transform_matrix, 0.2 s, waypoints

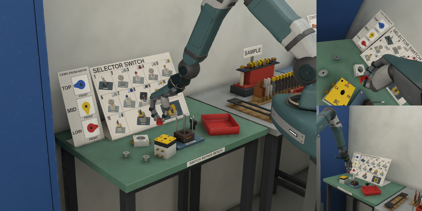R 433 -385 128, 0 0 -100, 68 -74 0, 11, tips 15 33 124, 24 60 125, 7 60 125. Base. Camera 698 1120 757, -16 -92 -36, -99 17 0
matrix: 0.736 0.677 -0.003 0.433 0.677 -0.736 0.001 -0.385 -0.002 -0.003 -1.000 0.128; gripper: 0.011; thumb: 0.015 0.033 0.124; index: 0.024 0.060 0.125; middle: 0.007 0.060 0.125
base: 0.000 0.000 0.000

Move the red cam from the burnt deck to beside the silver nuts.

matrix: 0.677 0.736 -0.003 0.481 0.736 -0.677 0.000 -0.364 -0.002 -0.002 -1.000 0.109; gripper: 0.000; thumb: 0.016 0.040 0.122; index: 0.023 0.056 0.124; middle: 0.007 0.058 0.124
